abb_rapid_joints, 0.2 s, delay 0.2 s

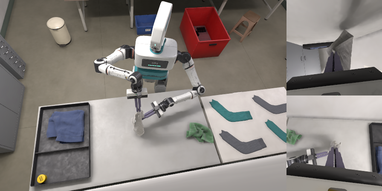R joints 116 30 -83 89 95 -91 54, 542 -97 341, 41 13 -90, 15 -99 -8, 4. L joints 46 36 -65 109 -135 23 12, 527 -61 129, 51 -82 -26, 85 53 0, 3. Torso joints 321. Base. Camera 987 -107 1429, -45 3 -89, -7 100 7
T_ROB_R: MoveAbsJ [115.7,29.7,-83.1,89.1,95.0,-91.1,53.6], vmax, fine, tool0;
T_ROB_R: g_MoveTo 4.3;
T_ROB_L: MoveAbsJ [46.2,36.0,-64.9,108.9,-135.3,22.7,12.2], vmax, fine, tool0;
T_ROB_L: g_MoveTo 3.0;
Set_torso [321.3];
Set_base [0.0,0.0,0.0];

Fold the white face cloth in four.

T_ROB_R: MoveAbsJ [115.8,30.2,-82.9,90.0,94.8,-91.0,54.0], vmax, fine, tool0;
T_ROB_R: g_MoveTo 0.0;
T_ROB_L: MoveAbsJ [47.4,37.5,-64.8,110.8,-134.2,25.3,12.5], vmax, fine, tool0;
T_ROB_L: g_MoveTo 0.0;
